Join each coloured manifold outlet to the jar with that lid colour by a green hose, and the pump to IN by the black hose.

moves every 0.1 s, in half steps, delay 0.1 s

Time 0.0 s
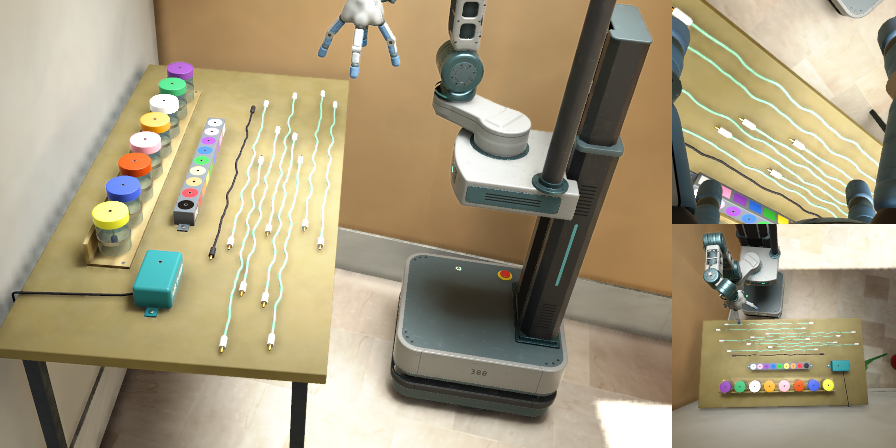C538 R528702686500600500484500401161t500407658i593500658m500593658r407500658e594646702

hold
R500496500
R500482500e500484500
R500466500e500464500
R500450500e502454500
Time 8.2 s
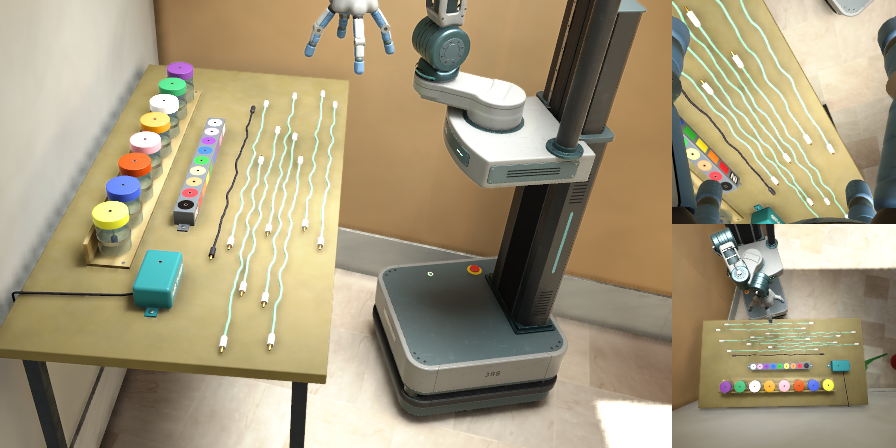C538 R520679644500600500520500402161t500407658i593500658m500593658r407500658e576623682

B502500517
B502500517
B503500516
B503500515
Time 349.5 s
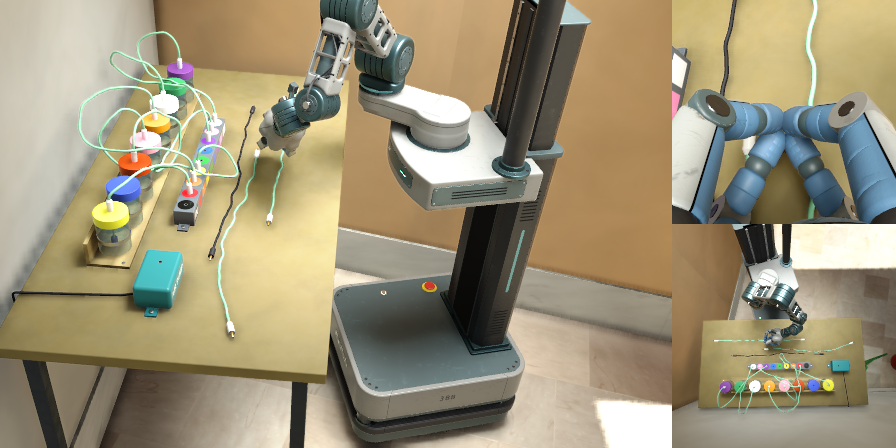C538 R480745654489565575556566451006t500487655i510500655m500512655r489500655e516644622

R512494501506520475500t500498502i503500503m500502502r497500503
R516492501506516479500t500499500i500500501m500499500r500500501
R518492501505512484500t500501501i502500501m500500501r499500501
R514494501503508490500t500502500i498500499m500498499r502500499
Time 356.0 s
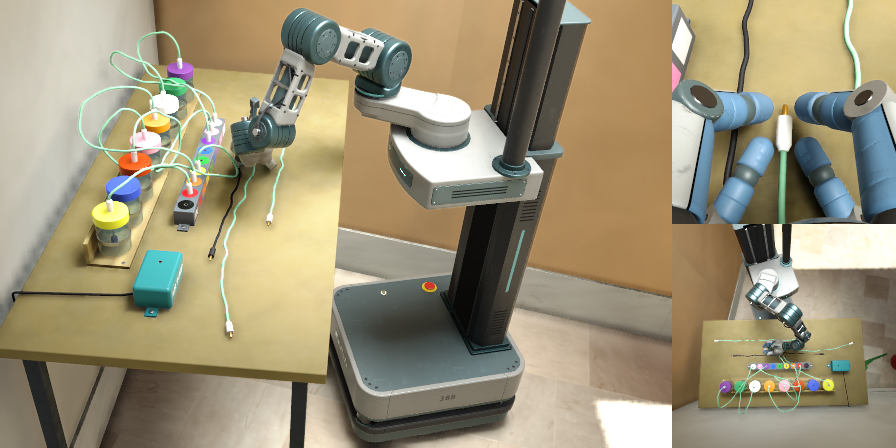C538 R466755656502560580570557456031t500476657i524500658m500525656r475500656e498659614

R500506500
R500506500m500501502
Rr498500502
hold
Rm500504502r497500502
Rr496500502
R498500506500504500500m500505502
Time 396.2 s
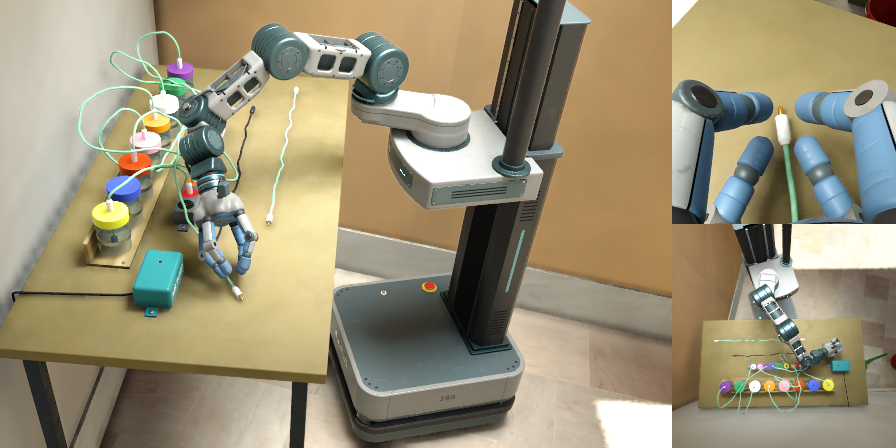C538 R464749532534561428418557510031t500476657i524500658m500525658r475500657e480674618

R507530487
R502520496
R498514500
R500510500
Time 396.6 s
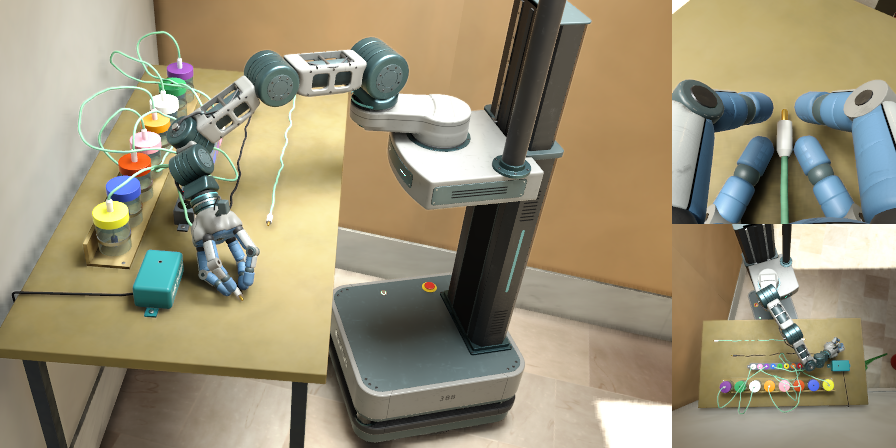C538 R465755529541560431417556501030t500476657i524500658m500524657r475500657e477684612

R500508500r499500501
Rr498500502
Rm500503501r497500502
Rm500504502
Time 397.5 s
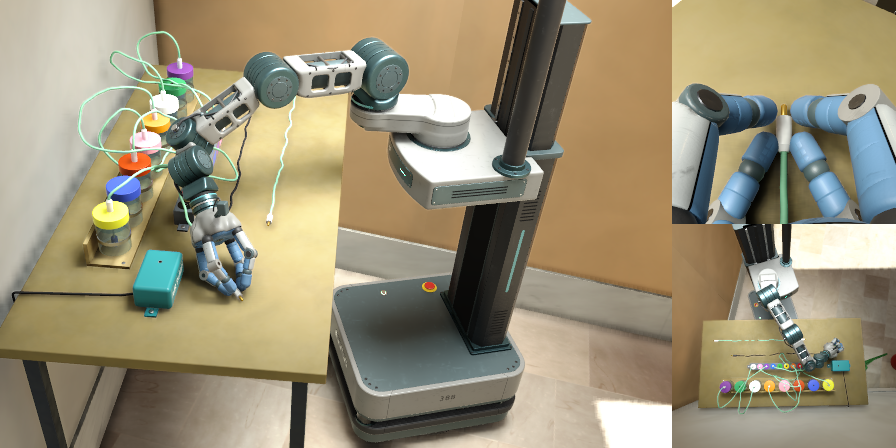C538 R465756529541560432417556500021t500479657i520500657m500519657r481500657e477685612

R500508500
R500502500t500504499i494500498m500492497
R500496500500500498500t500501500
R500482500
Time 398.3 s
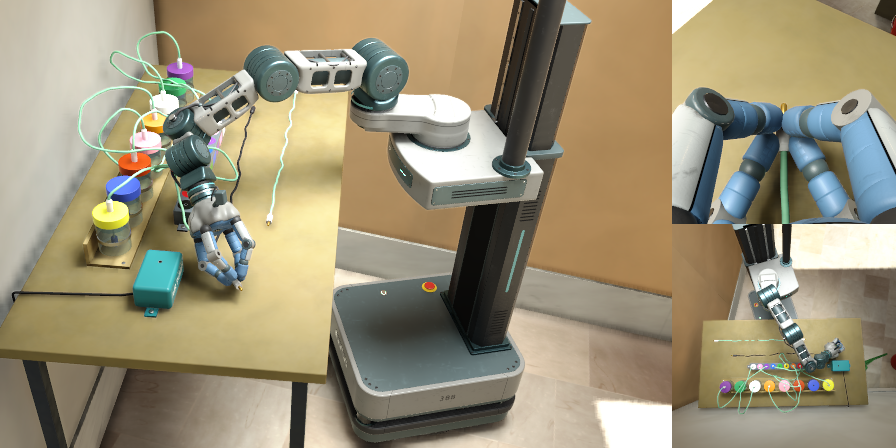C538 R464747529541560432418557500013t500486655i511500654m500518657r482500657e477681613

hold
hold
hold
hold
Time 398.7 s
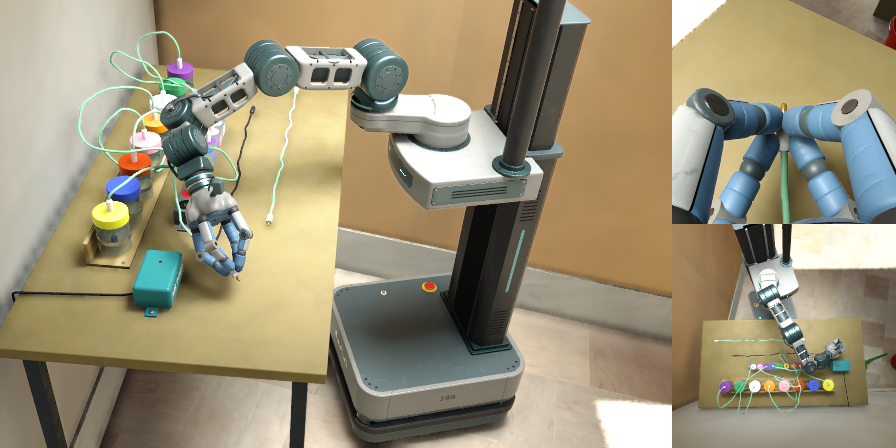C538 R463744530541560432418557500013t500486655i511500654m500518657r482500657e477678613

hold
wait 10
R503494514e501494514
R504486530e504482530
R502474550500500504500e508466546
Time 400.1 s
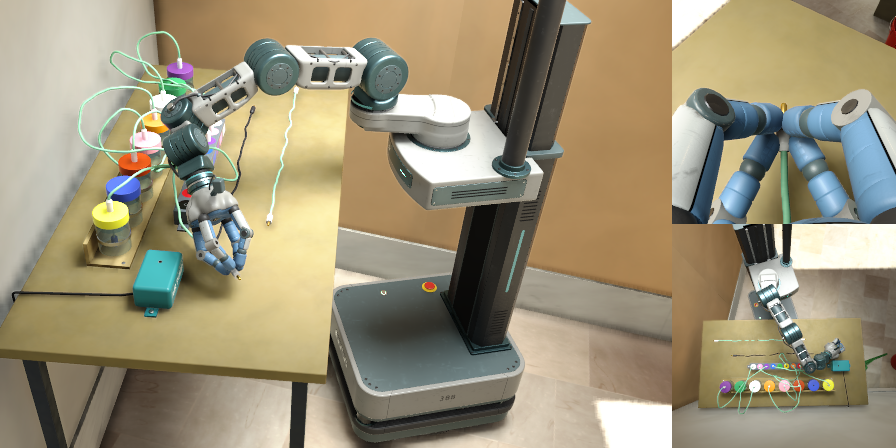C538 R464743531542560432418557500013t500486655i511500654m500518657r482500657e477678614

R499464558501498508500
R493460563501498518500
R489458563504496528500
R487458559505494536500
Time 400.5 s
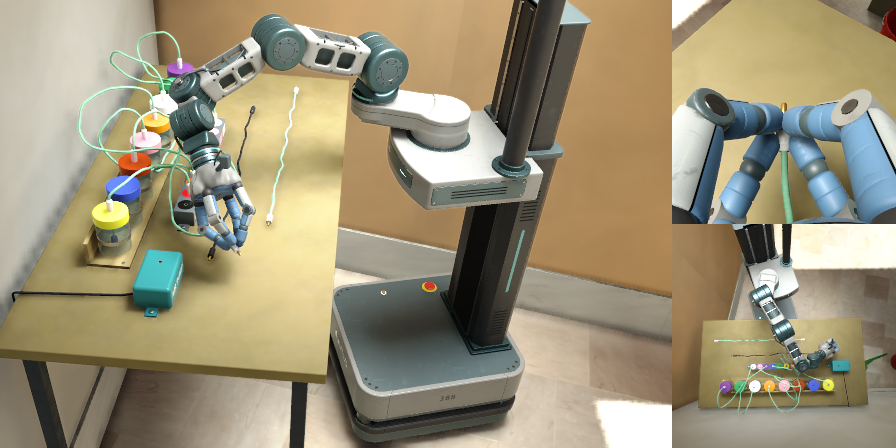C538 R463736543536564432413549500013t500486655i511500654m500518657r482500657e480668625

R484460551507494538500
R480464546507492536500
R477466542507492536500
R477468538509492535500
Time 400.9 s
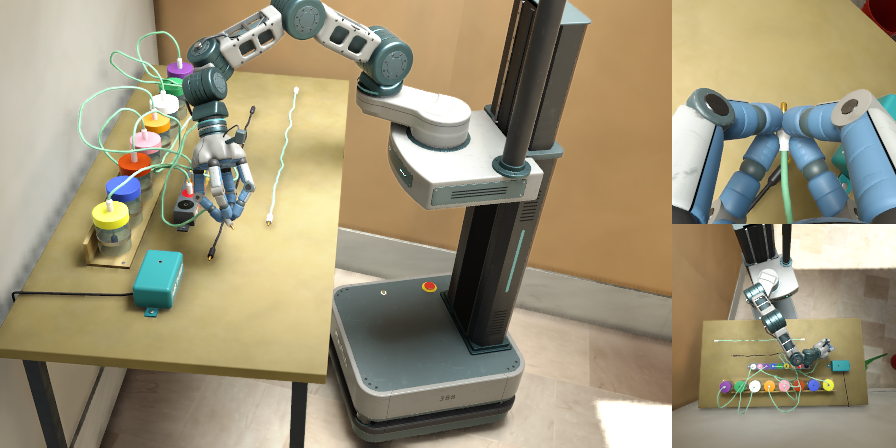C538 R459729554521574437403525497013t500486655i511500654m500518657r482500657e490655635

R479468536511492537500
R477470534511492535500
R472472532511490535500
R470474530513490535500
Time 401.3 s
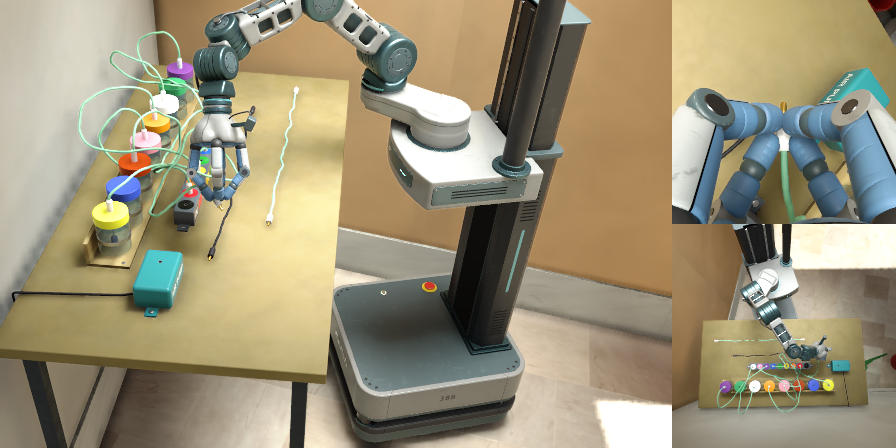C538 R454722562504582443400500492013t500486655i511500654m500518657r482500657e499647640

R472474528513490535500
R472474526515490533500e533486511
R468476527515488533500
R466478525517488533500
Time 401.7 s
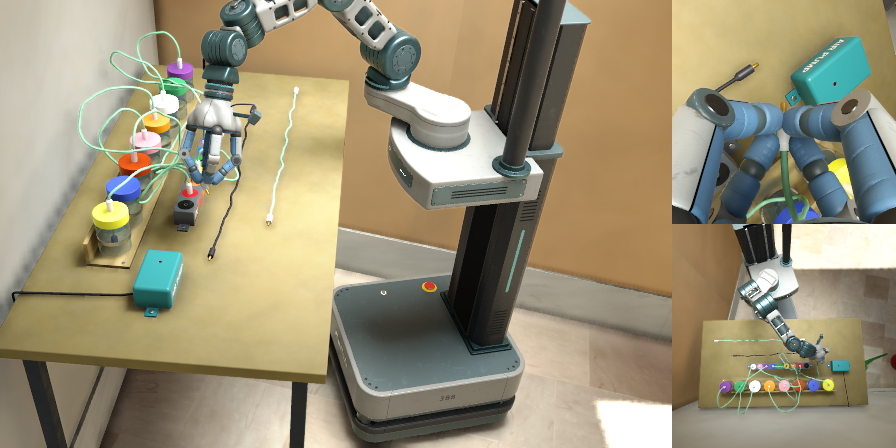C538 R447717568488586451404477483013t500486655i511500654m500518657r482500657e506642644

R466480525517488533500
R464482523518488531500
R462482523520488530500
R459484519520488530500
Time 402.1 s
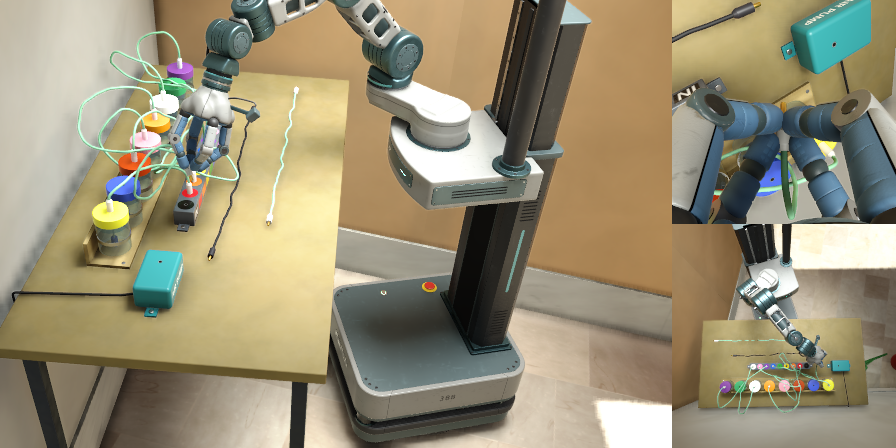C538 R439713574473587460414459470013t500486655i511500654m500518657r482500657e511640644

R457484519522488528500
R453486520522488528500
R451488518524488528500
R449490514524486526500
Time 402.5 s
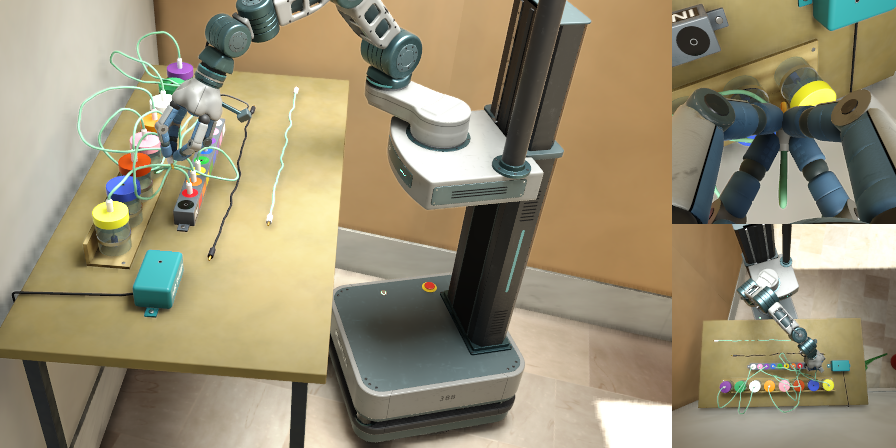C538 R430710578459586470427449455013t500486655i511500654m500518657r482500657e512639642

R443492513526486526500
R437496513526488524500
R435502511528488524500
R430512506528488522500
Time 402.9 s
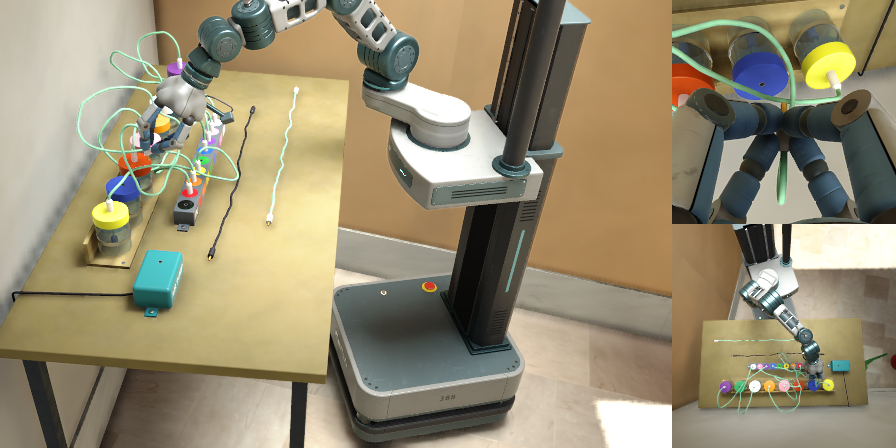C538 R417709582447582481441447439013t500486655i511500654m500518657r482500657e509641637

R432528501528488520500
R450548500523492516500e473542462
R474560500519494513500
R490554499
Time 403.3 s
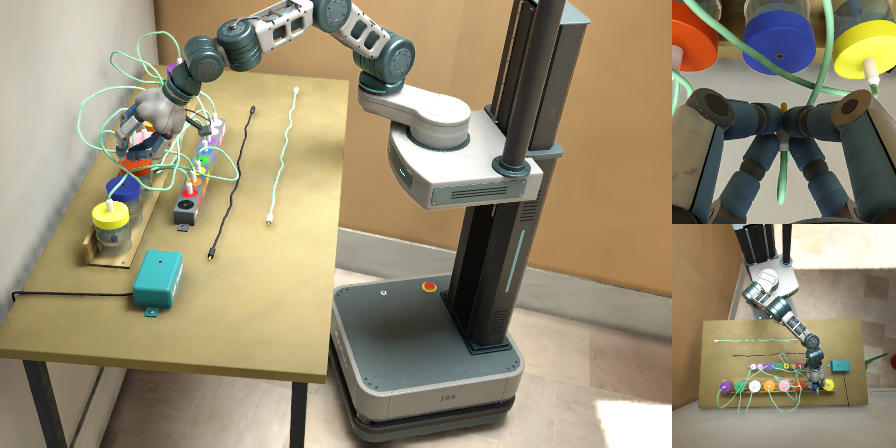C538 R405716582438578491452453426013t500486655i511500654m500518657r482500657e503648629

R496542498
R500524500
hold
Ri498500500r509500496
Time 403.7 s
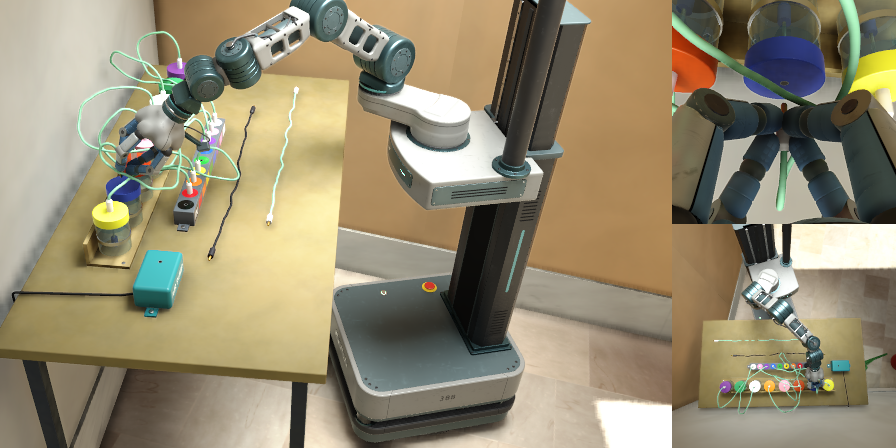C538 R404723583436577493454454424013t500486655i511500654m500518657r482500657e501652626

hold
Rm500490496
Rt500501500i498500499
R500504500500500502500
R500514500500498504500r510500496
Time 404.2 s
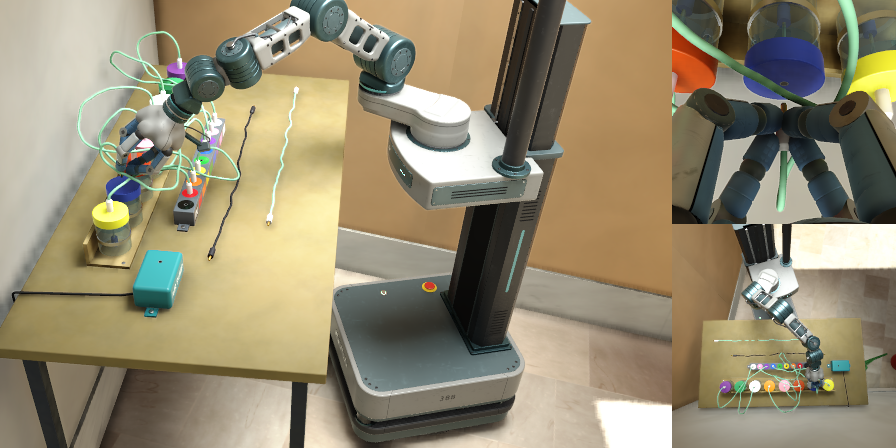C538 R404723582436577493454454424013t500486655i510500654m500518657r482500657e501652626

R502520500t500502499
R500518500500500502500i498500499
R500514500
R500512500
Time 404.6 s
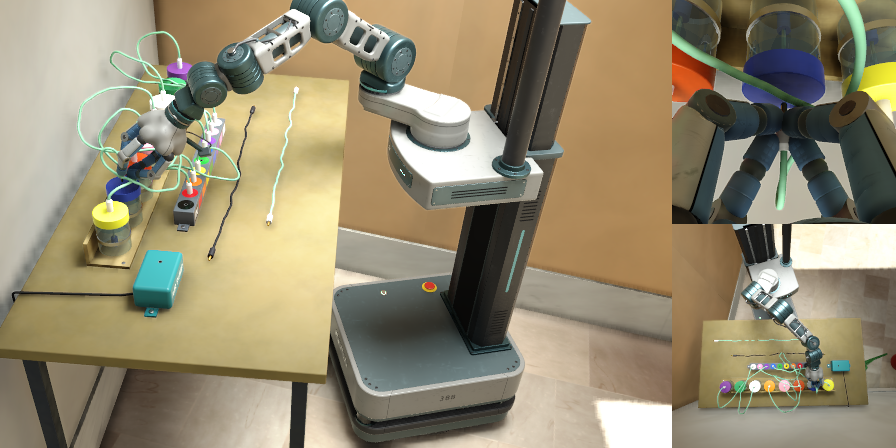C538 R405726582435576492455454424012t500487655i510500654m500518657r482500657e501653626

R500512500
R500512500
R500510500
hold
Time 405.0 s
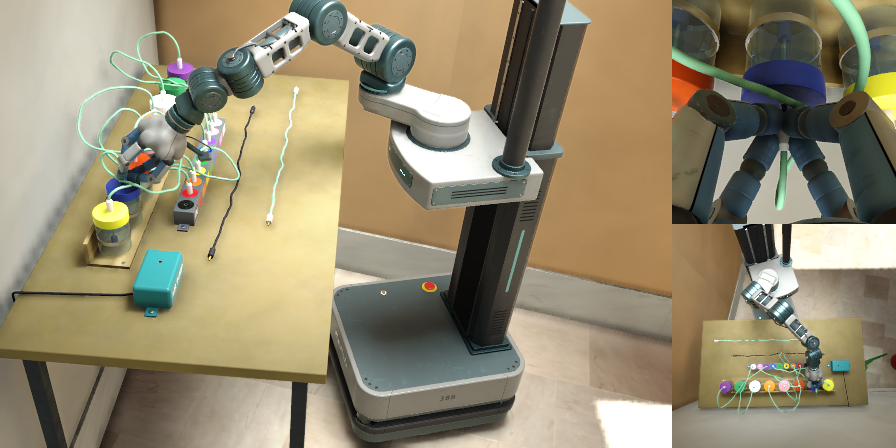C538 R404728582435575493455454424012t500487655i510500654m500518657r482500657e501654626

hold
hold
hold
hold
hold
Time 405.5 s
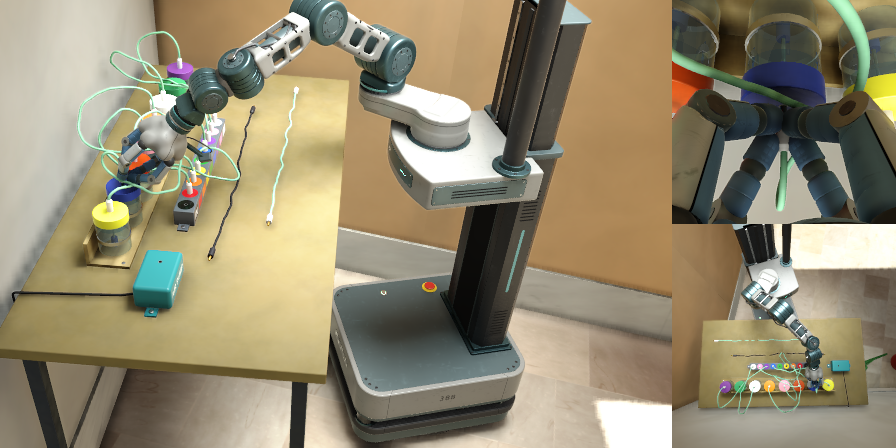C538 R405728582434575492455453424012t500487655i510500654m500518657r482500657e501654626

hold
R498510502t500503499i496500498m500488494r512500494
R498514502t500507496i490500494m500481490r519500490
R500518502t500507496i489500493m500480489r520500489
R500520500t500507496i490500494
R500516500
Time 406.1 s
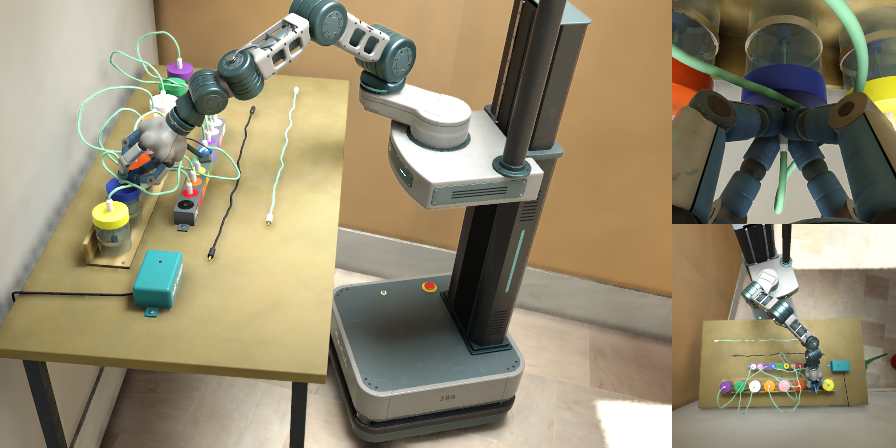C538 R404729582434575492455453424010t500489654i508500653m500517657r483500657e501654626

Rt500506497
hold
hold
hold
hold
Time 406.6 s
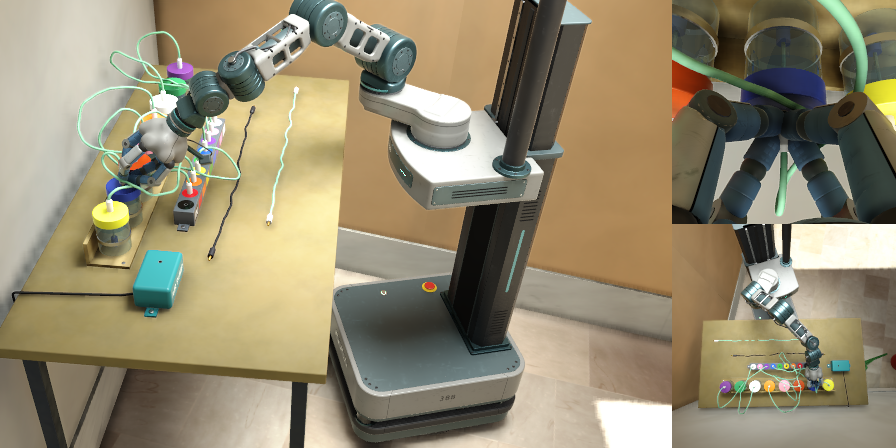C538 R404730582434575492456453424009t500489654i508500653m500517657r483500657e501654625

R498508500t500504497i493500496m500483491r517500491
R496500498502500496500t500497500i502500500m500492496r508500496
R492496499503500488500t500490503i513500504m500503500r497500500
R488492499502500478500t500488504i516500505m500507501r493500501
R488488497504500474500i514500504m500507501r493500501
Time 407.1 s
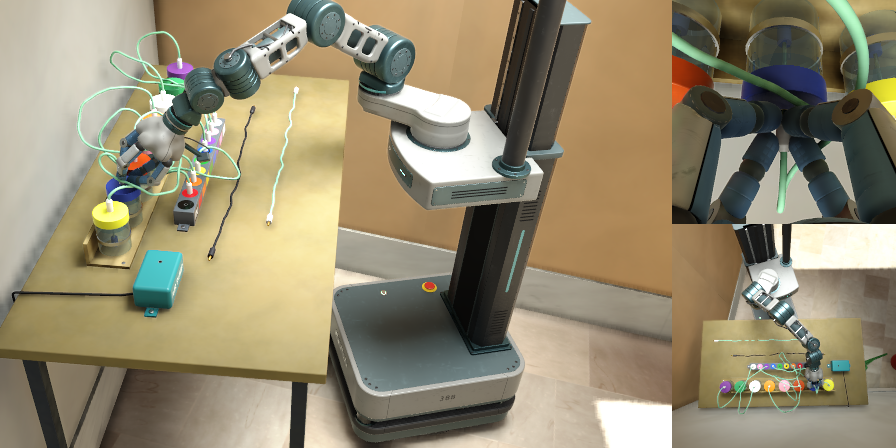C538 R404729582438578493453456423018t500482656i514500655m500519657r481500657e500654625

R488486497504500476500t500496501i510500503m500507501r494500501
R494492496503500484500i507500502r497500500
Ri505500501m500504500r500500499
Rm500502500
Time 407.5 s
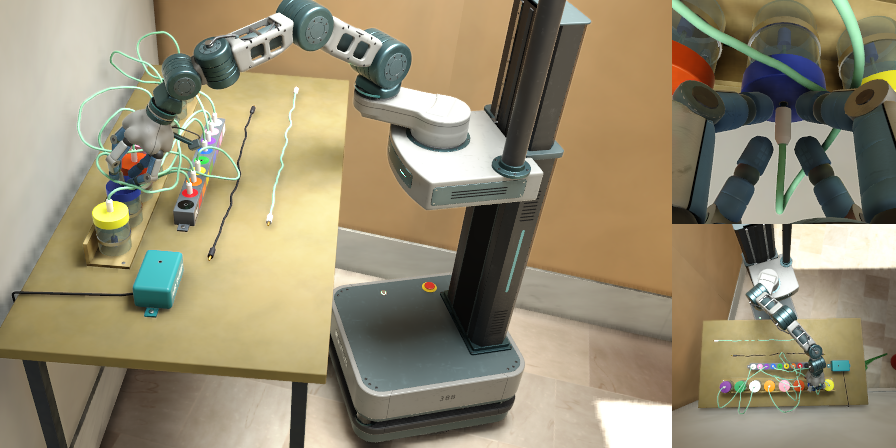C538 R402728582450587495447465423031t500476658i526500658m500526658r474500658e494655622

Rm500499500r501500500
Rm500498500
R498502500t500512500i487500500m500488500r511500500
R498504500498500500500m500488500r512500500
R500508500t500506500i487500499m500489500r508500500
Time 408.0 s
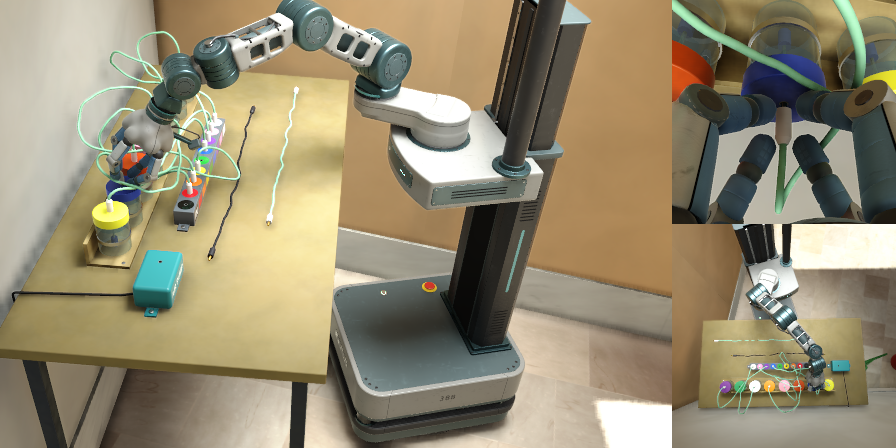C538 R402728582450587495447465423020t500482658i522500659m500520658r480500658e494655622

R502510500t500503499m500500499r499500499
R502514500t500507497i491500496m500490495r511500495
R504516500t500512494i486500491m500481490r520500490
R504514500t500515491i479500486m500473485r528500485
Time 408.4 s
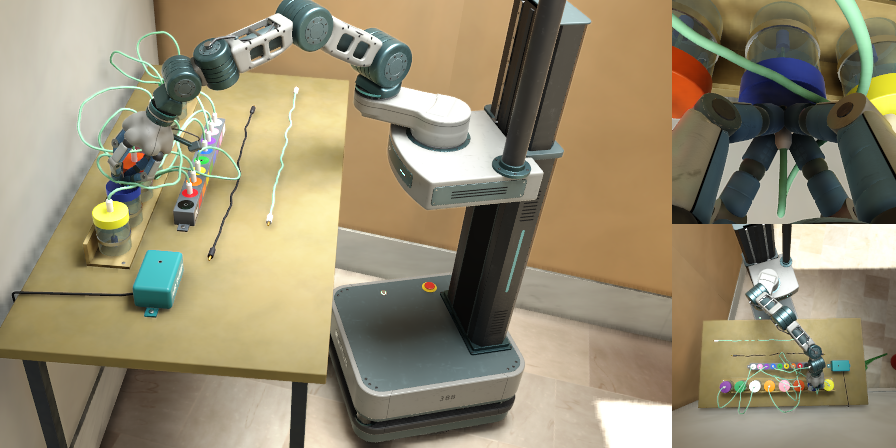C538 R402729582450586494447464423010t500489657i511500656m500518658r482500658e493656622

R504518500t500515491i479500486m500472483r529500483
R502524500
R502528500t500516491i479500486m500471482r530500482
R502534500t500516490i478500485r530500481
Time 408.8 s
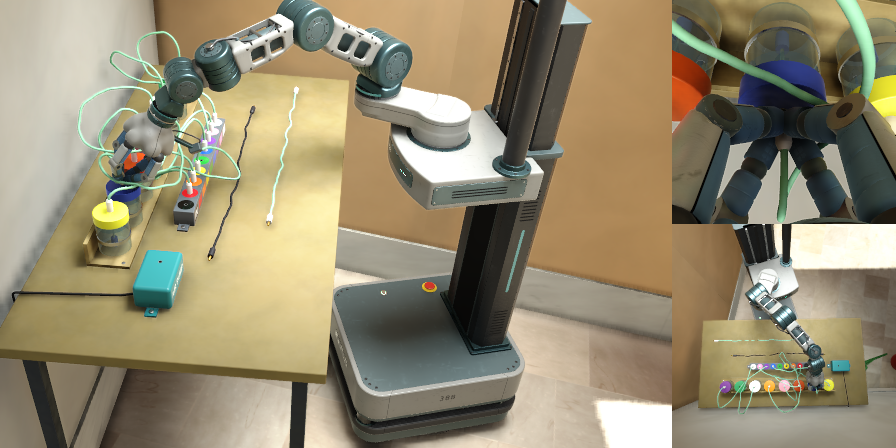C538 R402730582449586494447463423007t500491656i509500655m500517657r483500658e494656623

R502538500m500470481
R502534500
Rt500516490i477500484m500470481r531500480
Rt500517490m500469480r532500480
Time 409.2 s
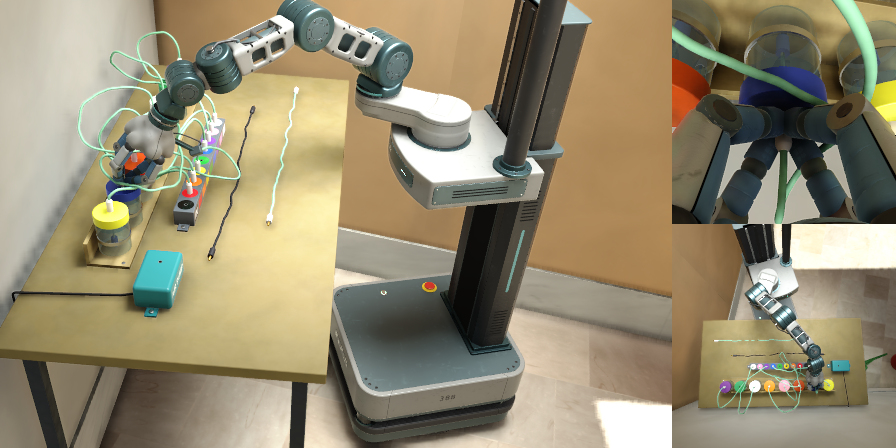C538 R402731582448585494448462424007t500491655i509500655m500516657r483500658e493657623

Ri476500483r532500479
Rt500517489m500468479
R502530500
R502518500
R502504500r533500479
R502496498
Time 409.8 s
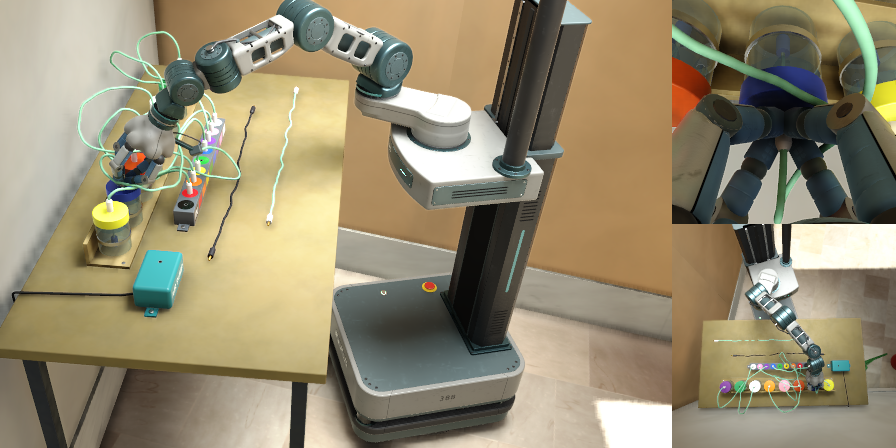C538 R402731582449586494447463423007t500491655i509500655m500516657r483500658e494656623

R502492498
R502496498
R502500498
Rm500469480r532500479
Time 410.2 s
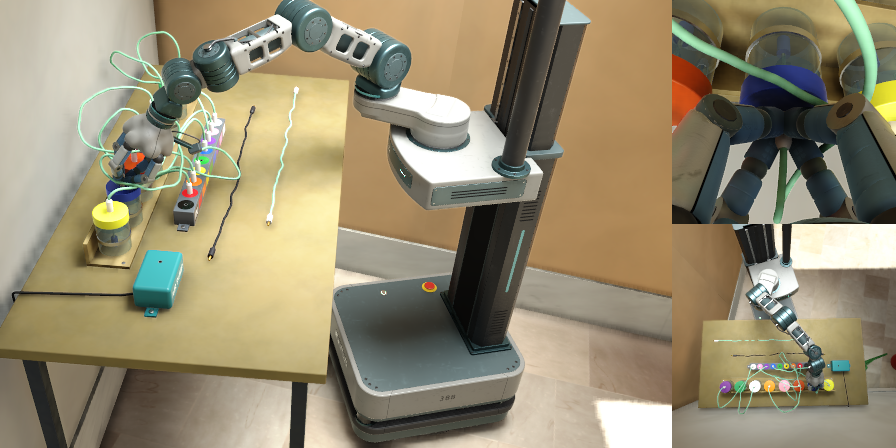C538 R402730582450587494447465423007t500491655i509500655m500516657r483500658e493656622

R502502498t500517490
Ri477500484
hold
Rr531500480
Rt500514491i480500486m500472483r528500482
R498500498t500503497i494500495m500486492r515500491
R500492500t500490501i510500501m500502498r498500498e500504502
R508480501t500485502i515500503m500508500r492500500
R514460505m500509500r492500500
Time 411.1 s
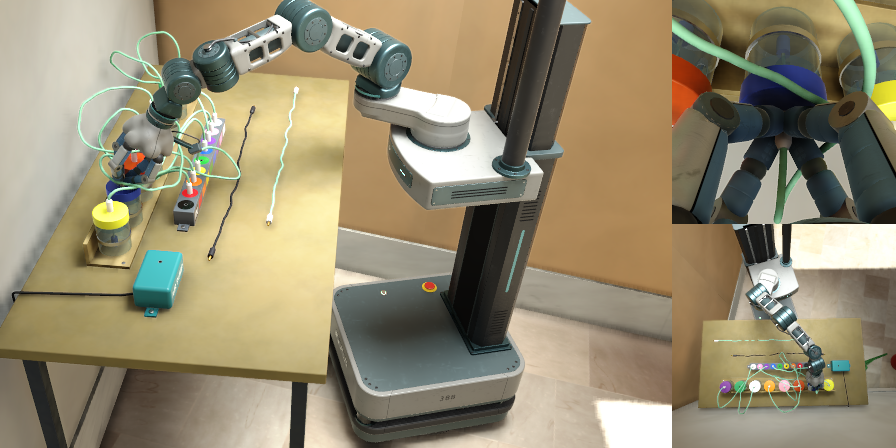C538 R402730582450587495447465423010t500488655i511500654m500517657r482500657e493656622

R521444506i509500502m500507501
R515434509i504500501m500503501r498500500
R513430511
R513426511m500499500
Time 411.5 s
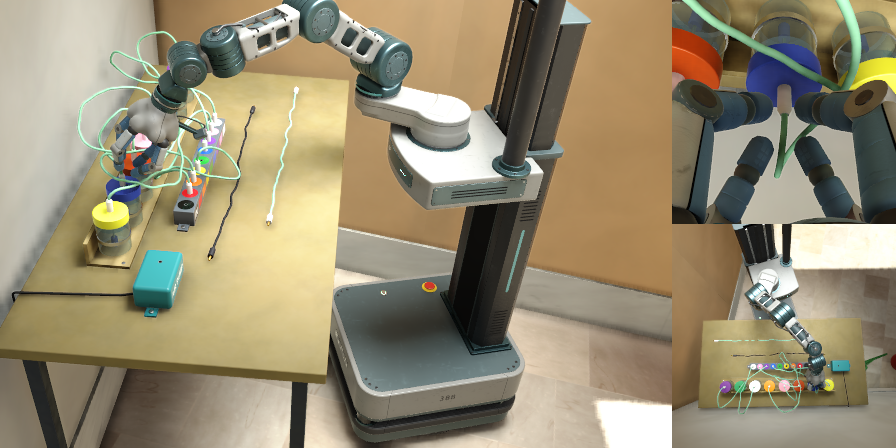C538 R405720583450586494447464423031t500475657i524500657m500525657r475500657e497651625

R513426509
R511428507
R511430507
R512436505
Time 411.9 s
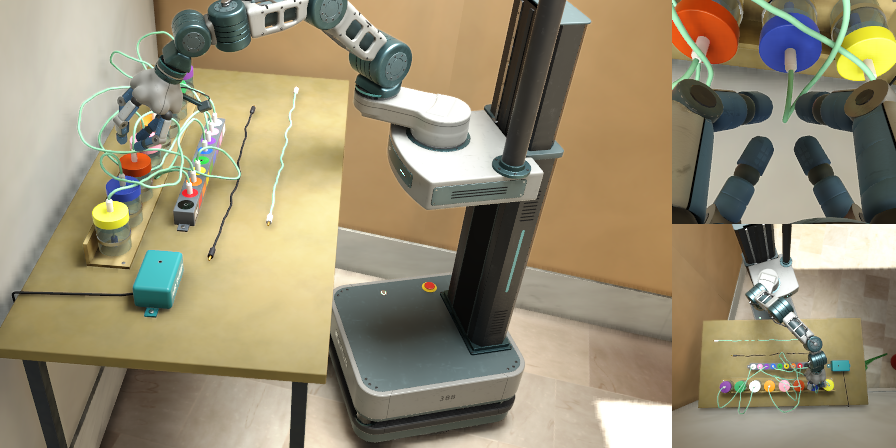C538 R408704585450586494447464423031t500475657i525500658m500525658r475500657e501645626

R510448505
R506468502
R502486502
R500496500
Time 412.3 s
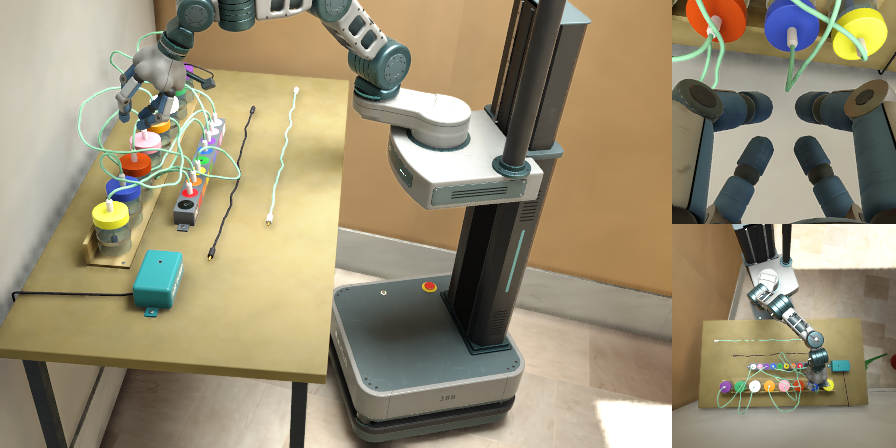C538 R410694586450586494447464423031t500475657i525500658m500525658r475500657e503641626

hold
hold
R526500494494504498500e513500513
R553500486486510495500
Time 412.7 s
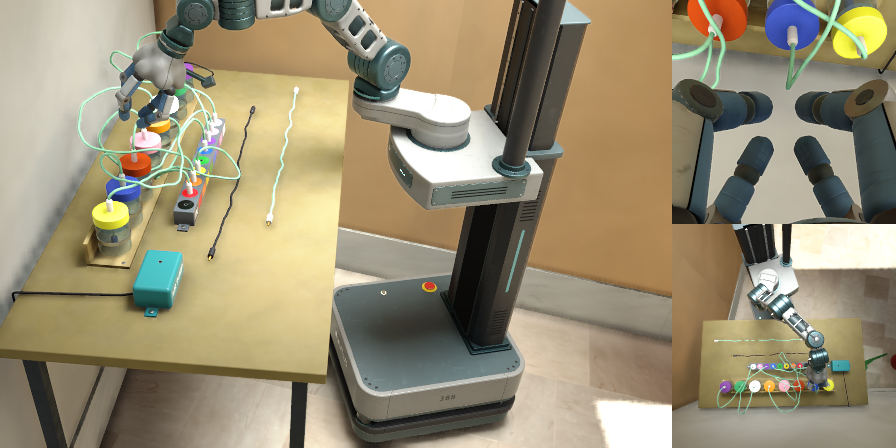C538 R410693586450587494447464423031t500475657i525500658m500525658r475500657e503641626

R577502484473522488500
R587506479461532483500
R585510479454538480500
R579512482454538476500
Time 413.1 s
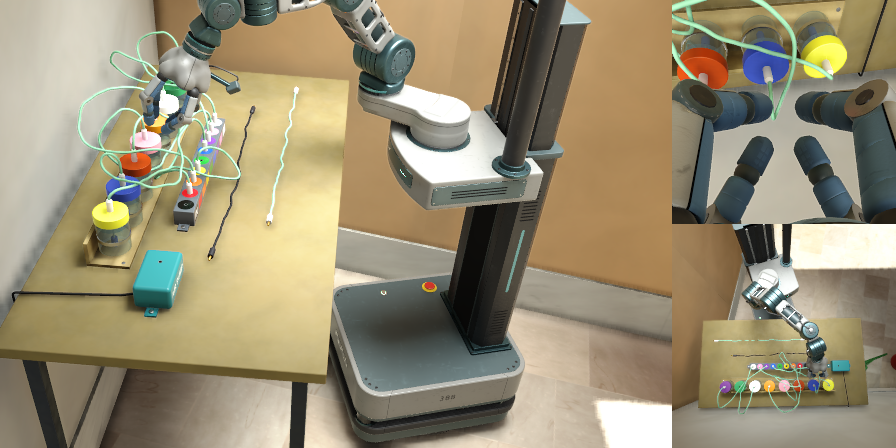C538 R426694581455588484432454443031t500475657i525500658m500525658r475500657e511638634

R569520485454538474500
R563526485456538471500
R559530487455536469500
R555534486457536467500
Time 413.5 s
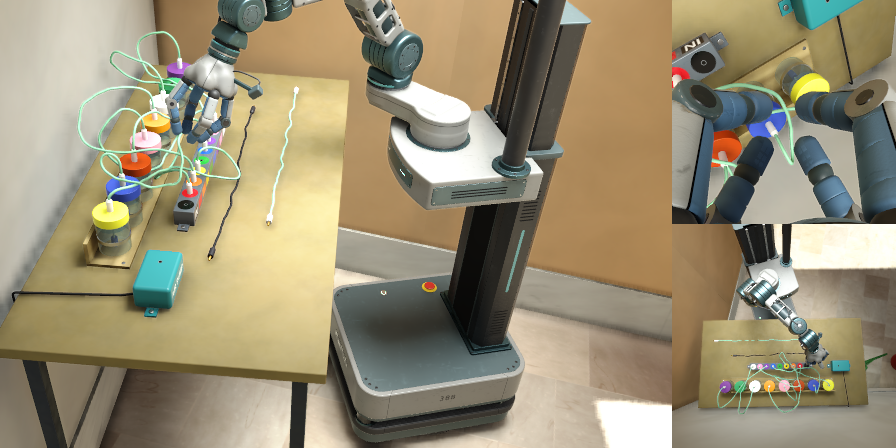C538 R440698577463587467413455480031t500475657i525500658m500525658r475500657e518635645

R547542488457536465500
R541548491459536463500
R534554493461536461500
R524560496463534459500
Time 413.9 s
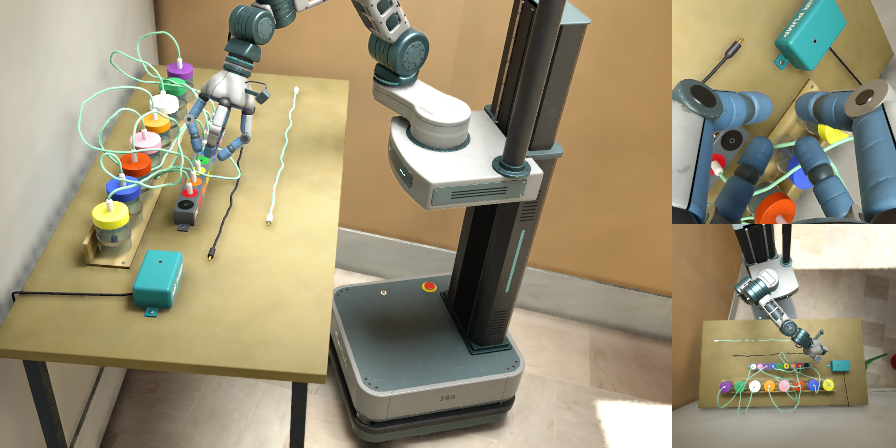C538 R450707574473582451404477514031t500475657i525500658m500525658r475500657e521635651

R514566501463534459500
R508570505462534457500
R503574510464532455500e453546514
R495580510466530453500e443558513
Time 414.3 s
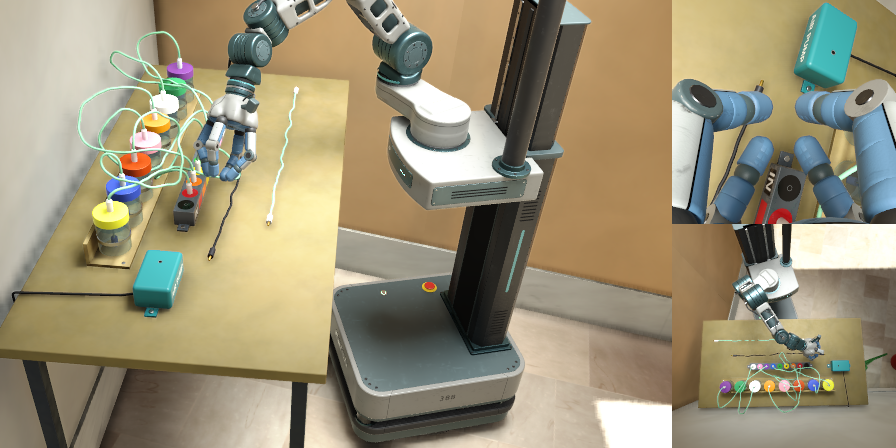C538 R454720574482574435409512539031t500475657i525500658m500525658r475500657e516639654

R489588509468528452500
R484592503470526454500
R487582493477520464500
R491562487484514475500
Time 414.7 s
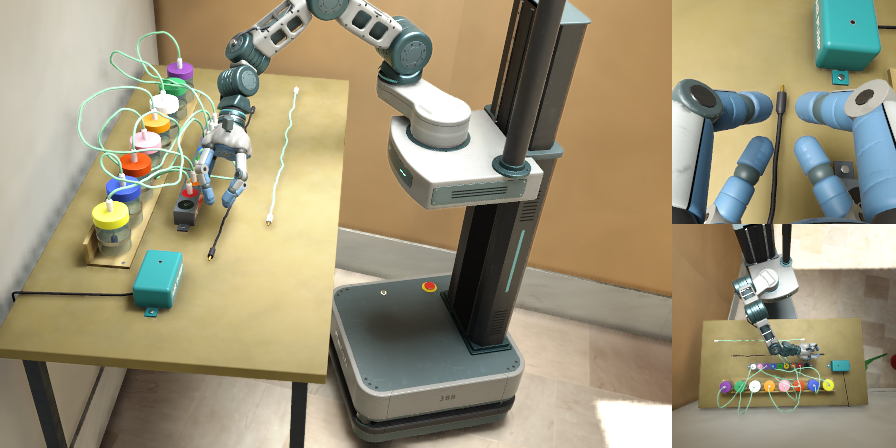C538 R452738574491563423428549549031t500475657i525500658m500525658r475500657e503652655

R497534488
hold
R500500500500500500500
hold
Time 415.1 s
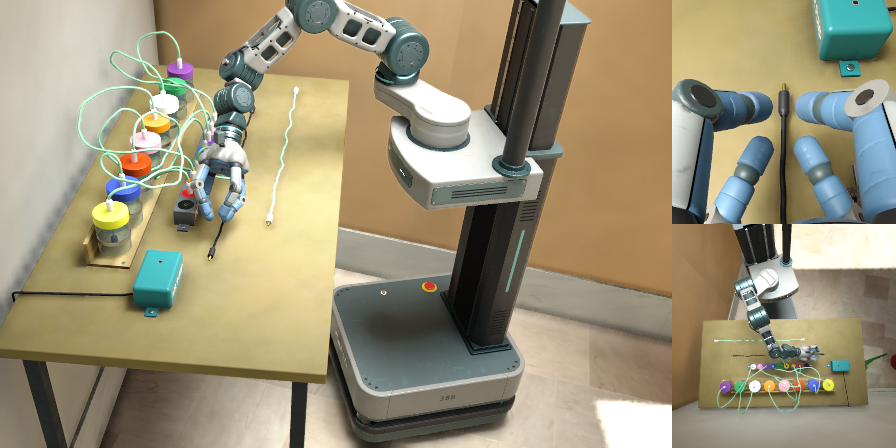C538 R451744572492560420434557549031t500475657i525500658m500525658r475500657e497659654

hold
R498512478
R497526456
R495538440
R493542442500502500500e489536459
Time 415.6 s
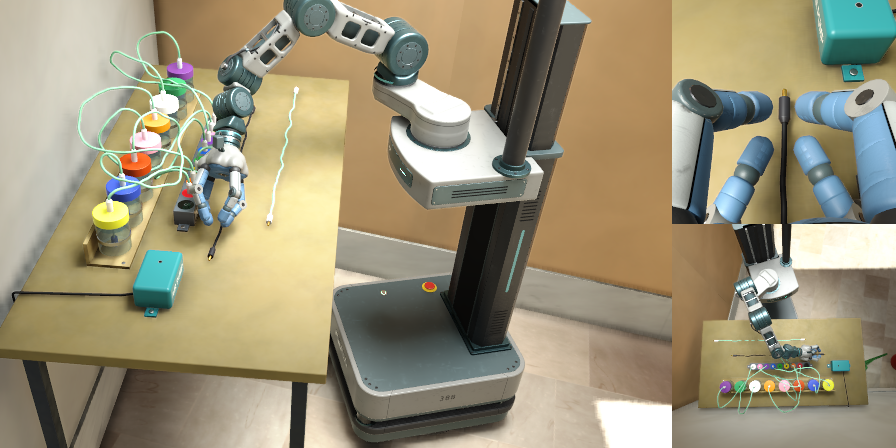C538 R451746568492560420434557549031t500475657i525500658m500525658r475500657e495661651

R497540458e489534467
R498536478e488526479
R499526492e491514489
R498516498e496512496
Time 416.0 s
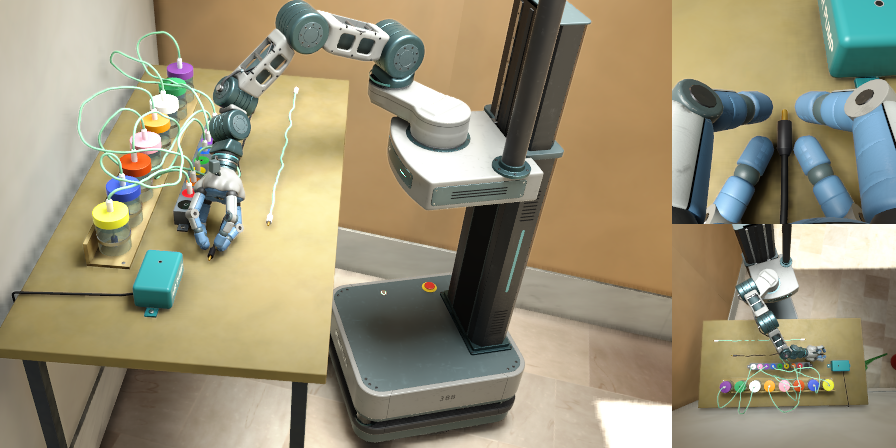C538 R450754559492560421434557550031t500475657i525500658m500525658r475500657e492668644

hold
Rm500502501
Rm500503501
Rm500504502r497500502
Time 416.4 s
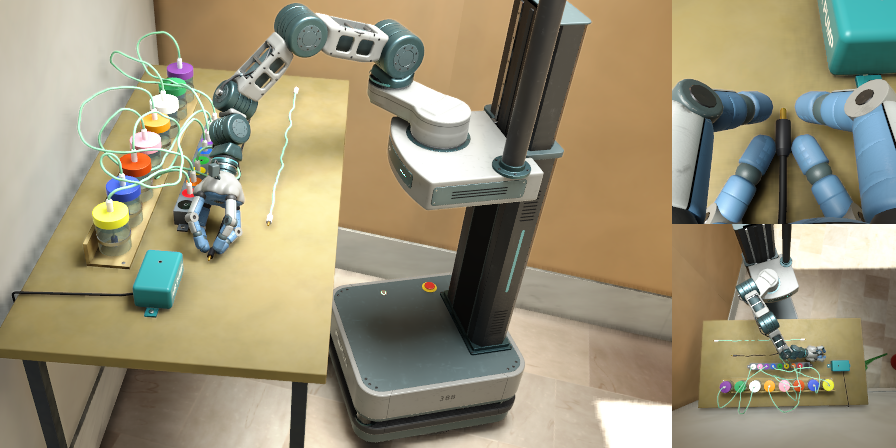C538 R449755559492560420434557549028t500475657i525500658m500522656r478500656e492669643

Rr496500502
R502508500t500511500i489500500m500492501r508500501
R500512500t500503499i495500498m500498499r502500499
R500512500t500504497i491500496m500494497r506500497
Rt500501497i494500496m500494496r505500496
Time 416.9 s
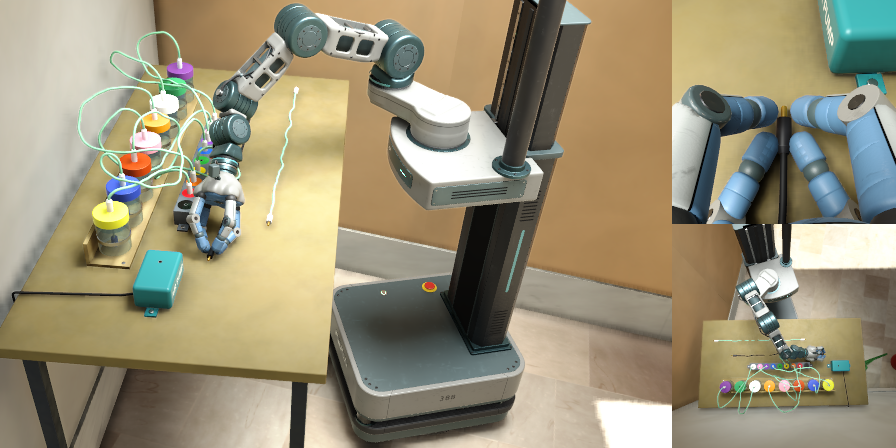C538 R449756559492560420434557550018t500481657i519500657m500519657r481500657e492669643

R500506500
R500500500t500501500i498500499m500495498r505500498
R500490500
R500476502
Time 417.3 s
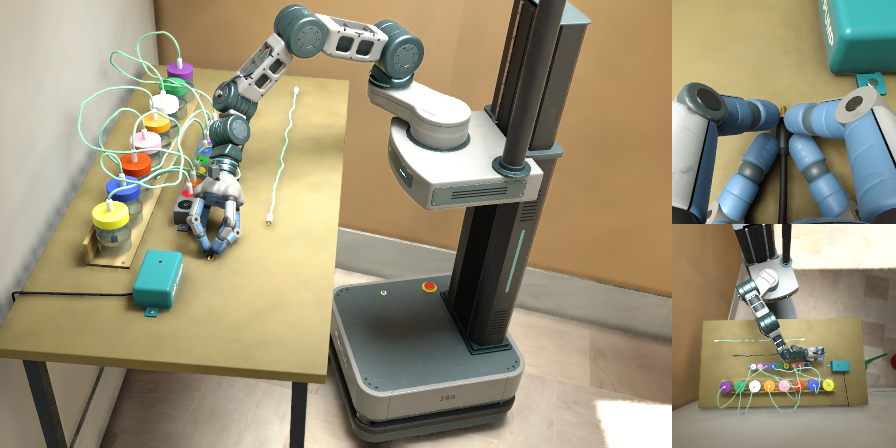C538 R449756559492560420434557550017t500482655i514500654m500518655r481500655e492669643

R502456502
R502438500
R500442500
R500468500
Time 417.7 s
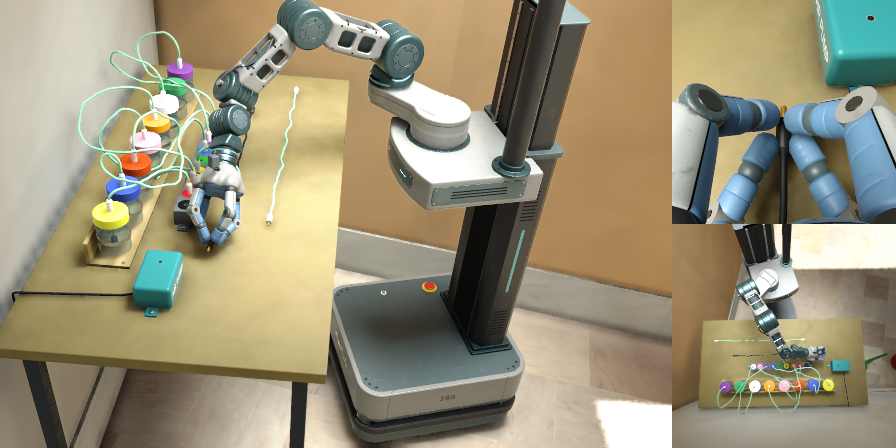C538 R449748559492560420434557550017t500482655i514500654m500519656r481500656e494663644

R500492500
hold
hold
hold
hold
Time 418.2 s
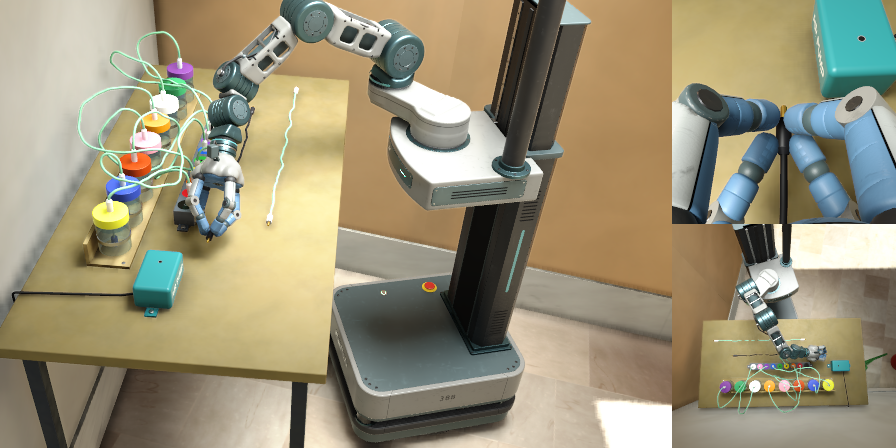C538 R449744559492560420434557550017t500482655i514500654m500519656r481500656e495661645

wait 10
R514500503
R531500506
R549496510502500504500
R559494515504498506500e545474512
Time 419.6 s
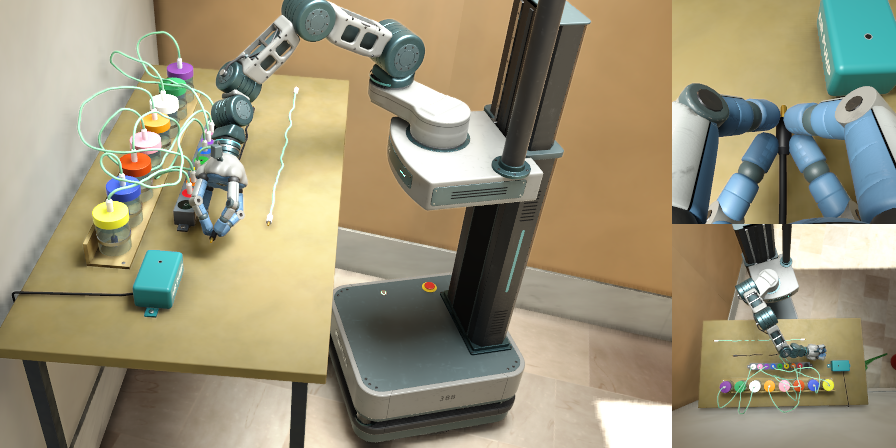C538 R452744559492560420434557550017t500483655i514500654m500519656r481500656e496660645

R560492519509494515500
R554488522514488527500
R544482521517484533500
R534480521519484533500
